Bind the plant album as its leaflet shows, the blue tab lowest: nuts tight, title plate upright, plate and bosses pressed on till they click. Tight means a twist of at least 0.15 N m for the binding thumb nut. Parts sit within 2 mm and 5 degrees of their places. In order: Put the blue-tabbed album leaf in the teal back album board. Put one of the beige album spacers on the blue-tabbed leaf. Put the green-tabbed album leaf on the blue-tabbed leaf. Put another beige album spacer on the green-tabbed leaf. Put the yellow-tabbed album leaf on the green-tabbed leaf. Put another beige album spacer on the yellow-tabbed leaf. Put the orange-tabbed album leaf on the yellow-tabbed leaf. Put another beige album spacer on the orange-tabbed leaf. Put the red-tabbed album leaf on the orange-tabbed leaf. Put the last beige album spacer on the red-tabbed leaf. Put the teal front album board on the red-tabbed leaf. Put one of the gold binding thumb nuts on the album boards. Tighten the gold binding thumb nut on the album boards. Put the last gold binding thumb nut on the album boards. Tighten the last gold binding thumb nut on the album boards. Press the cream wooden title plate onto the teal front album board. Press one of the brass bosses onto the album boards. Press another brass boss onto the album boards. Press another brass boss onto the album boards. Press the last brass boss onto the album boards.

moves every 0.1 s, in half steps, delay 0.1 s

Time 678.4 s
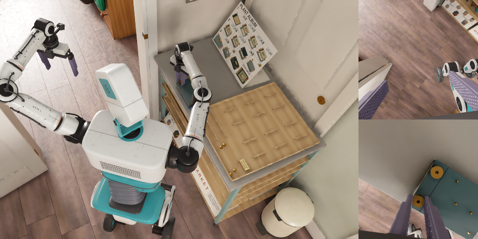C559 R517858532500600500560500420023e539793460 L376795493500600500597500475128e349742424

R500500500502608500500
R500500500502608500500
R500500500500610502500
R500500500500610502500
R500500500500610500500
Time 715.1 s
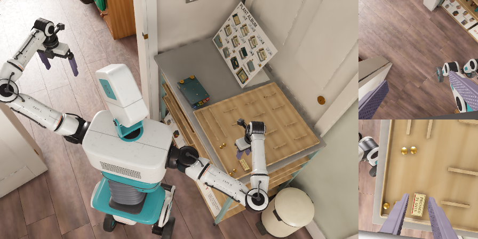C559 R596855413500600501590500543040e584797339 L376794493500600500597500474128e349742424

R517526477
R507514491
hold
hold
hold
hold
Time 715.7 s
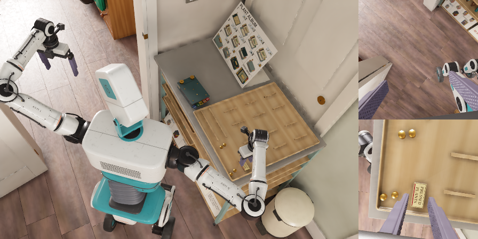C559 R598859410500600501591500542040e582797336 L376795493500600500597500475128e349742424

R500500502
hold
R500500502
hold
hold
R500514500
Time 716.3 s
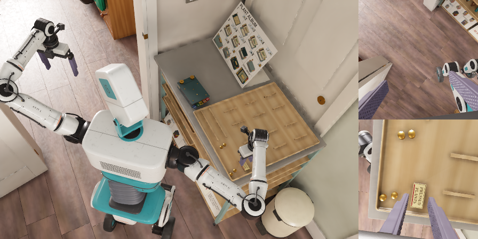C559 R598859411500600501591500542040e583796337 L376795493500600500597500475128e349742424

R500528500
R500534500
R500532500
R500524500
R500516500
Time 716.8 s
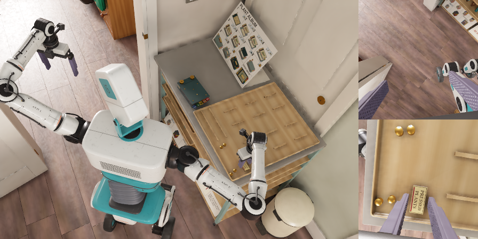C559 R598866411500600501591500542040e583796337 L376795493500600500597500475128e349742424

R500510500
R500506500
hold
hold
R500500500500500500460
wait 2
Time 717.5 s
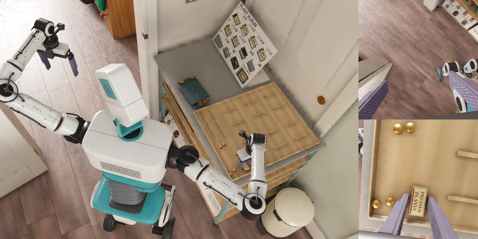C559 R598868411500600501591500542040e583796337 L376795493500600500597500475128e349742424

hold
hold
hold
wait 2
R500480500
R499458504e503506506
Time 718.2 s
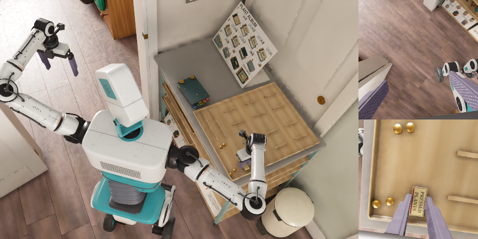C559 R598866411500600501591500542029e583795337 L376795493500600500597500475128e349742424

R486444524e516508522
R473442549e533500545
R462462571498498500500e543498568
R452484584
R449496591500498500500
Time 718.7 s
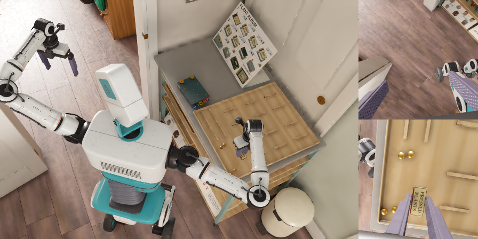C559 R590855425500600500590500543029e591796351 L376795493500600500597500475128e349742424

R449500591
R449500591502498502500
R450500593502496502500
R450500593
R449500591502498500500
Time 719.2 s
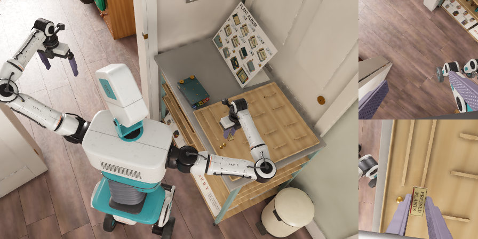C559 R576855451500600500589500545029e599795380 L376795493500600500597500475128e349742424

R449500591502496500500e496492604
R449500591e488490605
R449498591502498500500e481492602
R451498590502498500500
R451500590502498500500
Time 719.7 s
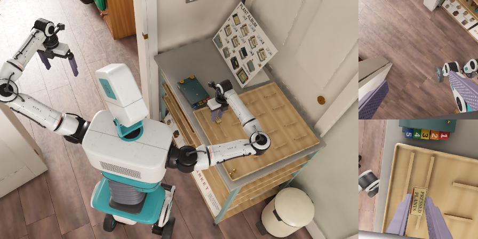C559 R562855476500600500588500547029e595794409 L376795493500600500597500475128e349742424

R449500591502496500500
R449500591
R451500590502498500500
R453500586502498500500
R456500580502498500500
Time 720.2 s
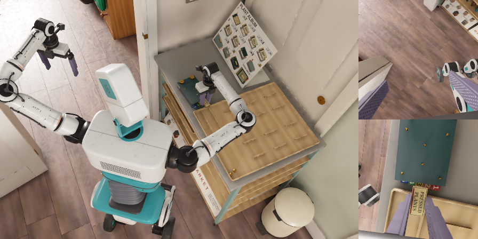C559 R548855500500600499587500549029e581793434 L376795493500600500597500475128e349742424

R467500562502498500500
R480500540
R493500519
hold
hold
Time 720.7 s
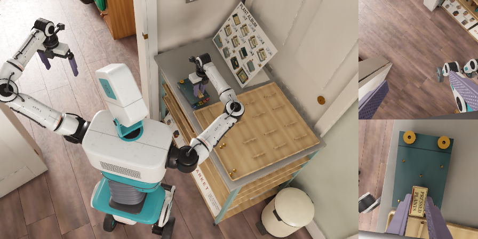C559 R542855510500600500587500550029e573793442 L376795493500600500597500474128e349742424

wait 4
R500502498
hold
hold
hold
R491500518
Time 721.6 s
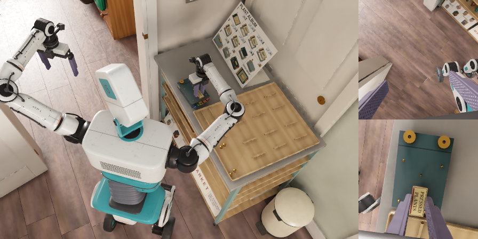C559 R542855510500600500587500550029e573793441 L376795493500600500597500475128e349742424

R481500533
R479502532
R483506523
R492510513502498500500
R499514504
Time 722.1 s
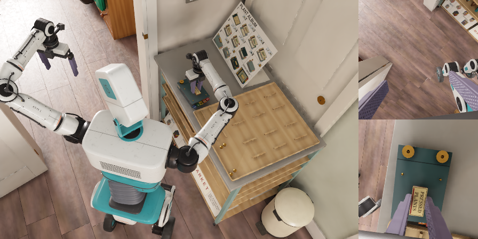C559 R538856516500600500586500550029e567793447 L376795493500600500597500475128e349742424

R500514500
R500512500
R500508500
hold
hold
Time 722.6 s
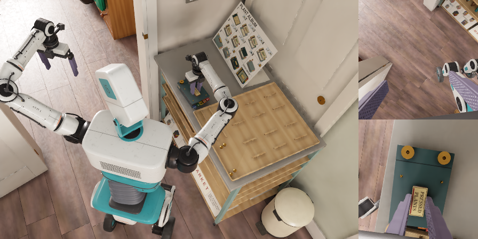C559 R538859516500600501586500550029e567795447 L376795493500600500597500475128e349742424

hold
R500508500
R500514500
R500520500
R500524500
R500526500
hold
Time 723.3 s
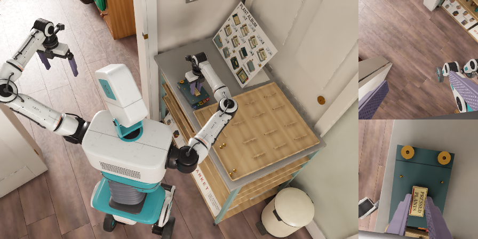C559 R538859517500600501586499550029e567795447 L376795493500600500597500474128e349742424

hold
R500508500
R500496500
R500492500
hold
hold
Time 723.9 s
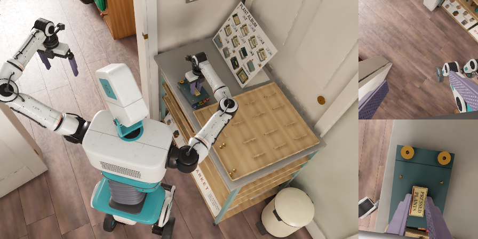C559 R538859516500600500586500551029e567795447 L376795493500600500597500475128e349742424

hold
R500498500
R500500500500500500510
R500500500
hold
hold
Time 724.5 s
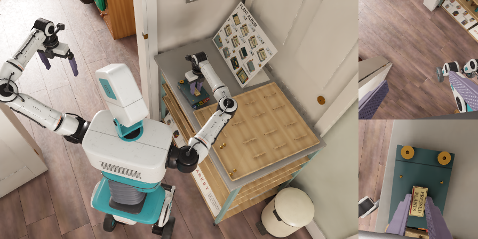C559 R538859517500600500586500551039e566795447 L376795493500600500597500475128e349742424

hold
hold
R500482500
R503464493500504500500
R514464461500516500500
R527478427500528500500
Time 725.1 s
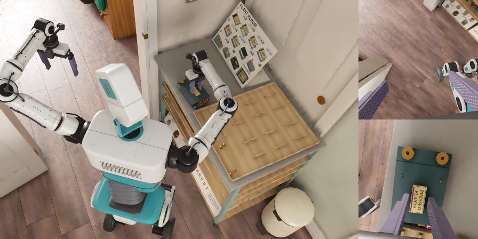C559 R539854515500600500588500548039e570792445 L376795493500600500597500475128e349742424

R534490408500536502500
R535496401500540502487
R535500399498540500500e562498420
R535502401498540500500e556496415
R535502401498540500500
